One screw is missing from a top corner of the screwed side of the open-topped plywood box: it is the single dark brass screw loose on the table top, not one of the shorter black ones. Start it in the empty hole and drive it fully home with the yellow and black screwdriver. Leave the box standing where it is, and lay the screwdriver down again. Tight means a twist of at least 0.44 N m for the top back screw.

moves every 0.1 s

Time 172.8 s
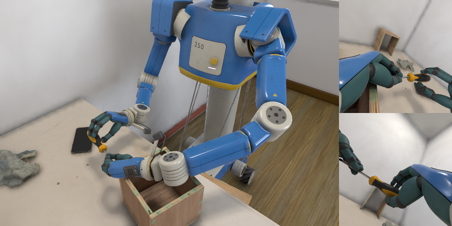C536 R438646413442533426472406481031t515520624i524567625m506565625e472661536 L455646388448538576583502556000t516458624i524450624m506448626e575618398

Ri500496500m500502500
R500500499i500496500 Lt500497499i499500500m500502498
R501500497501500498500i499496500 Lt500501500i500496501m500499499
R501499497503500494500t500506499i499499499m500497499 Lt500506501i501492501m500495500
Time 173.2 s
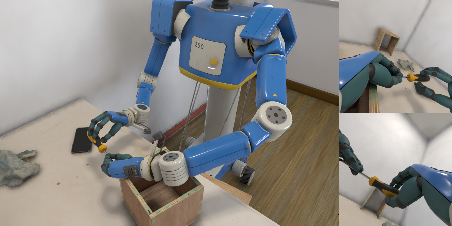C536 R438646412442534426471406480031t515519624i524563625m506567625e473661536 L455646388448538576583502556000t515459624i523449625m506447625e575618398

R500497498507501490500t501516497i499495498m500493497 Lt500507501i501492501m500494500
R498496499510501486500t501516497 Li500493501m500495500
R498495498512500483500t501515497i499493498m500494498 Li500497500m500497500
R497495498514500481500t502517497i498492498m500493498 Lm500499500
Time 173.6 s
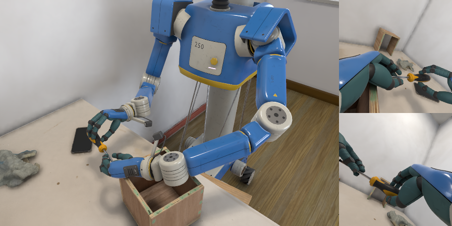C536 R438645412449552432455416470026t515523624i524563625m507565624e475662533 L455646388447538576583502556009t515465625i524441626m506441625e575618398

R497496498516500478500t502518495i498491497m499492497e480490481
R496496497518500474500t503521495i499490497m499491497e476486473
R496497496521500470500t503523493i499489496m499489496e476482463
R496497496523500467500t503524493
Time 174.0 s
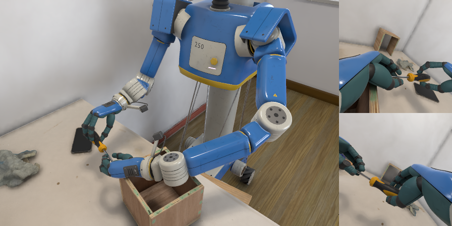C536 R437645411473581448430446452025t514523624i524562625m506565625e467657523 L455646388447538576583502556010t515465625i524441625m506440625e575618398

R495498496525500465500
R496499496526500464500e481467448
R496500496526500464500e475460453
R496500496525501464500e478456456 Lt500494500i500505500m500505500
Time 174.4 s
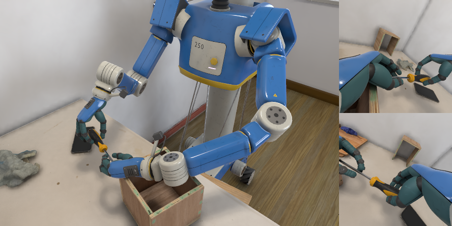C536 R437646411518597481418504443025t514523624i524562625m506565625e458644503 L455646388447538576583502556010t515465625i524441625m506440625e575618398

R496501497525501464500e484455458
R497503497525501465500e484452463 Lt500494500i500505500m500505500
R497504497523501467500 Lt500495500i500505500m500506500
R498502498517501475500 Lt500496498i499501499m500501499
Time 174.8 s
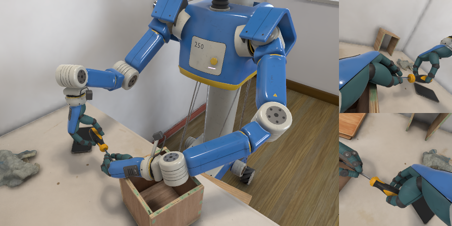C536 R437646411562577512434560456025t514523624i524562625m506565625e452625488 L455646388447538576583502556000t516460625i524446626m506446626e575618398

R500501499509501486500 Lt500493497i499502499m500502498
R500500500498500503500t502512497i499494498m500494498
R501499500487499519500t499500500i500499500m500499500 Lt500491497i499503499m500502499
R502498501479498529500t500498500i500502500m500502500 Lt500492498
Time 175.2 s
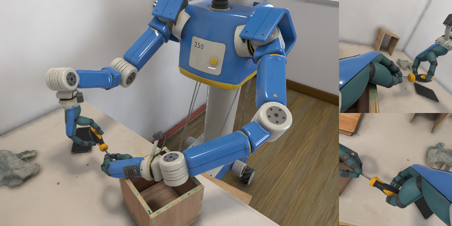C536 R437646411563577512434561456026t515522624i524563625m506565625e452625488 L455646388447538576583502556000t516459624i524447625m506447625e575618398

R503498502475498533500t500496500i500504500m500504500
R505498503474499535500t500492500i500512500m500511500
R506499504475500535500t500494500i500512500m500510500e506538547
R506500504475500535500t501498500
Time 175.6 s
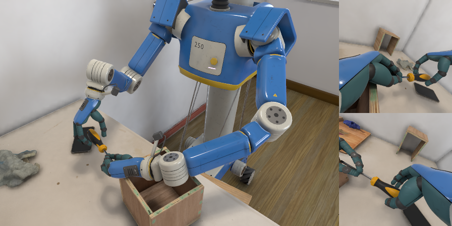C536 R437645411519596481418505442043t514516624i524574625m506575625e454642505 L455646388448538576583502556000t516458624i523448625m507446625e575618398

R505502505475500535500
R505503505475500535500
R504503505475500534500
R503504504477500531500e521520540
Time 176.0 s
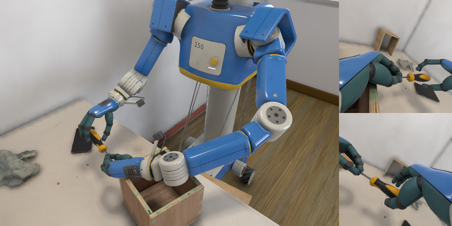C536 R437645412474582448431447451046t515516624i524577625m506577625e460654525 L455646388447538576583502556000t516458624i523448625m507446625e575618398

R502504504480501527500e521516530
R502505503483501524500t500505500i500496500m500496500e521513521
R501505501486500521500
R501505500487500519500t500505500i500496500m500496500
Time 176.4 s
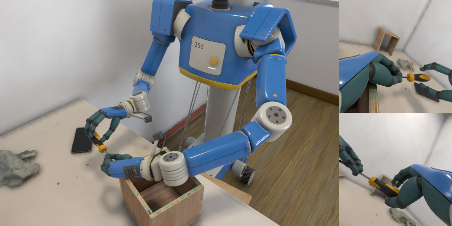C536 R438645413450553431455416469039t515520624i524574625m506574625e469660535 L455646388447538576583502556000t516458624i523448625m507446625e575618398

R501505500488501518500t500504500i500496500m500496500e508504504
R501504500491500514500t500503500m500496500e500500502
R500501500495500507500t500503500i500497500m500496500
R499499500498500502500t500503500i500497500m500496500
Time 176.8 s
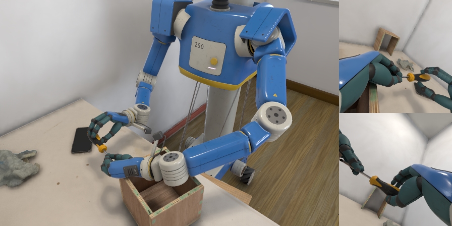C536 R438646412442533426471406481031t515523624i524570625m506569625e471661536 L455646388447538576583502556000t516458624i523448625m507446625e575618398

Rt500504500i500497500m500496500
Rt500499500i500497500m500496500
Ri500497501m500501500 Lt500496499i500501500
R500499498501500499500i500497501 Lt500499500m500501500
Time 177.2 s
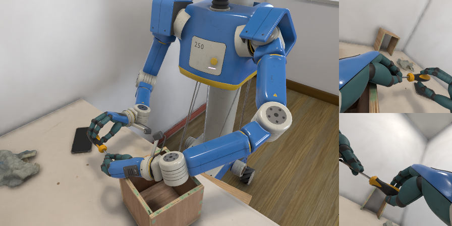C536 R438646412442533426471406481029t515523624i524566626m506568625e470661536 L455646388447538576583502556000t516458624i523448625m507446625e575618398

R501499497502500497500i500496500 Lt500501500i500499500m500499500
R500498497506500492500i500493500 Lt500503500i500496500m500497500
R499497498509500488500t500506499i499497499m500498499 Lt500505500i500494500m500495500
R499495499512500484500t501516497i499494498m500494498
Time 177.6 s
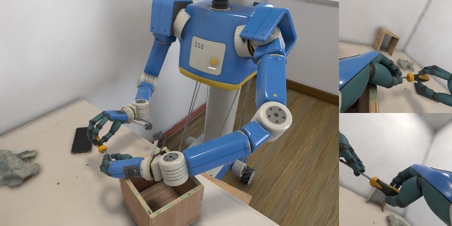C536 R438646412447546429460412473028t515522624i524563626m506567625e473661535 L455646388447538576583502556004t515462625i523444625m507441626e575618398

R498495499513500482500t502524494i498491497m500490497 Li500498500m500498499
R498495498515500479500t502525493i498488496m500490497e484492483 Lt500502500
R497495497517501477500t503525492i498487496e479488477 Lt500502500i500499500m500501500
R496495497520500473500t503527491i498485495m499489496e478484467
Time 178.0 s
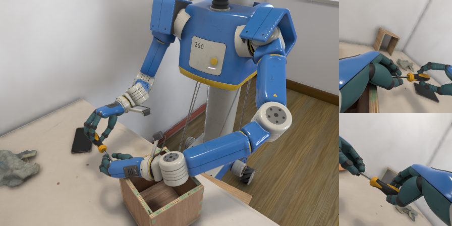C536 R438645411465574443437436456024t515525624i524563626m506565624e468659529 L455646388447538576583502556008t515465625i523442625m507441625e575618398

R496496496523500469500e480480458
R496497496525500466500e482475450
R495498496525501465500
R495498496525501464500 Lm500499500
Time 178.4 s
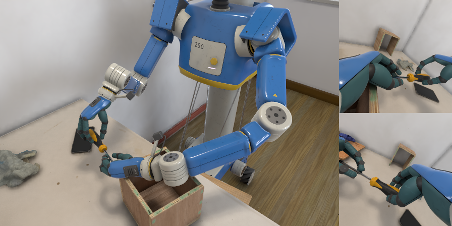C536 R437645411506596473418489444024t514525624i524563626m506565624e461649510 L455646388447538576583502556009t515465625i523442625m507441625e575618398

R496499496526501464500e484461451 Lt500494500i501503501m500505500
R496501496526501464500e483456456
R496502496525501464500e480451463 Lt500494500i500505500m500505500
R496502497523501466500e484451467 Lt500495500i500506500m500501500
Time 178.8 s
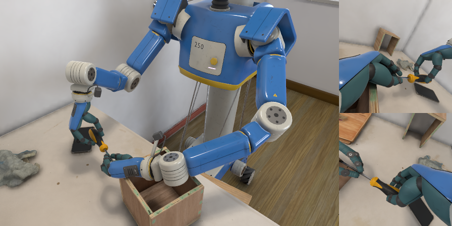C536 R437645411554584506428549452023t514525624i524563626m506565624e454632492 L455646388447538576583502556000t515461625i524445626m507446626e575618398

R497502498520501470500e489454470 Lt500495498i499502499m500502499
R499502498513501481500 Lt500492497i499502498m500503498
R500501499504500495500t503520494i498489496m500492497
R501500500492499511500t501507499i499496499m500497499 Lt500490497i500503499m500503499
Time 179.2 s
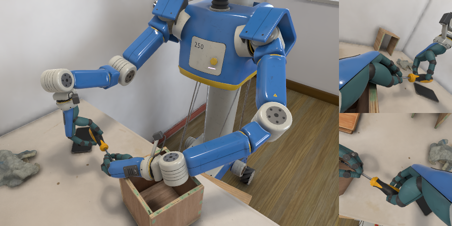C536 R437645411570570517440569460024t515525624i524563626m506565624e451620484 L455646389447538576583502556000t515460625i524447625m507448624e575618398

R501499501482498524500t500499500i500501500m500501500
R502500502477498532500t500497500i500503500m500503500 Lt500491497
R504500503475498534500t500496500i500505500m500505500 Lm499503499
R505500503475499535500t500490499i500514499m500512500
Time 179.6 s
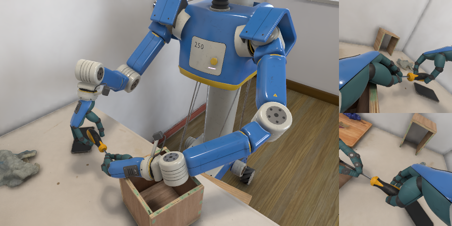C536 R437645411532594490420521443033t515521624i524568626m506570625e453636497 L455646388448538576583502556000t515457624i524448625m506447625e575618398

R505500504475500535500t500493499m500512500
R505501505475500535500t500496500i500507500m501505500
R505502506475500534500t500500501i500501500
R505503505475500534500
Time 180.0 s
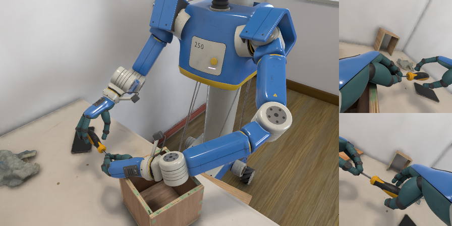C536 R437645411485589457425462447047t515516624i524578625m507578625e457650517 L455646388448538576583502556000t515456624i524448625m506447626e575618398

R504503505476500533500e518522545
R504504504479500530500i500499500e520518537
R502504503482500526500t501506499i500495500m500496500e521515527
R502505502484500522500e522513519
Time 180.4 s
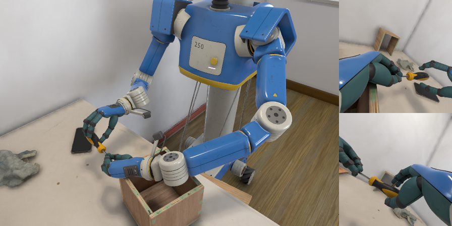C536 R437645412454560435449422464041t515519624i524575625m507575625e465658532 L455646388447538576583502556000t515456624i524449625m506447626e575618398

R502505501486500520500i500495500m500496500e519510512
R501505501487500519500t500503500i500496500m500496500e513506507
R501505500488500517500t500503500i500496500m500496500e505502504
R501503500492500511500i500496500m500496500
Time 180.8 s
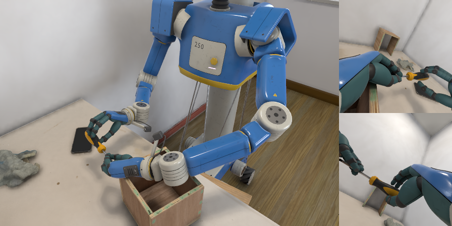C536 R438646412443535426470407479032t515523624i524569625m507570625e471661536 L455646388448538576583502556000t515456624i524449625m506447626e575618398

Rt500503500i500496500m500496500
Rt500503500i500496500m500496500
Rt500503500i500496500m500496500
Rt500499500i500496500m500501500
Rt500504499i499499499m500498499
Rt500507499i499498499m500497499
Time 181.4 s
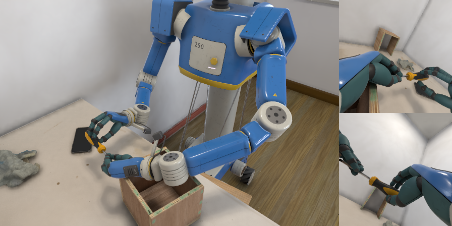C536 R438646412442533426472406481026t516525624i524565625m507567625e471661536 L455646388448538576583502556000t515456624i524449624m506447626e575618398

Rt500502500i500499500m500499500
Rt500498500i501501500m500501500
Rt500495500i500503500m500503500
Rt500494500i500506500m500505500
Rt500493500i500511500m500508500
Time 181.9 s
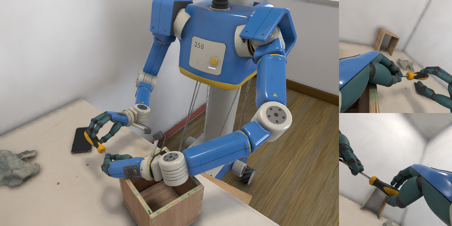C536 R438646412442533426472406481035t515521624i524570625m507572625e471661536 L455646388448538576583502556000t515456624i524449625m506447626e575618398

hold
hold
Ri499501500
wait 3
R497499497500497500500t500503500m500499500
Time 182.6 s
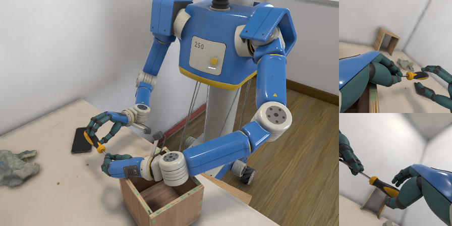C536 R438646412442533426472406481045t515517624i524577625m507577625e471661536 L455646388447538576583502556000t514456624i524449625m506447626e575618398

R494498496500495501500t500510499i500496500m499496499
R494498497t500505500m500495500
Rt500503500i500496500m500496500
Rt500502500i500496500m500496500
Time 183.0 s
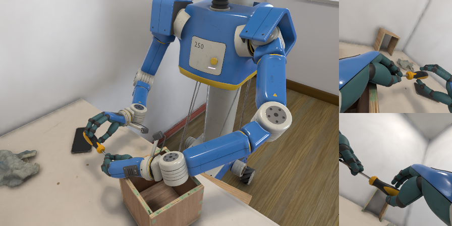C536 R436646411445532423473406479035t515523624i524573625m507572625e468659537 L455646388447538576583502556000t514455623i524448625m506447626e575618398

Ri500496500m500496500
Rt500503500i500496500m500496500
Ri500496500m500496500
Rt500498500i500496500m500496500
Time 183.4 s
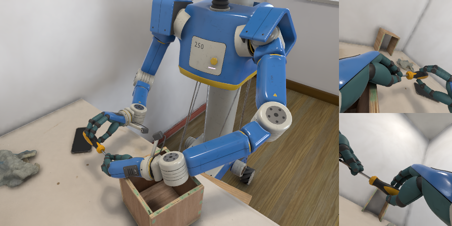C536 R436646411445532423473406479028t516525624i524568625m507568625e468659537 L455646388447538576583502556000t514455623i524448625m506447626e575618398

Ri500496500m500501500
Ri500496500
Ri500498500
Rt500510499i500496499m500494499
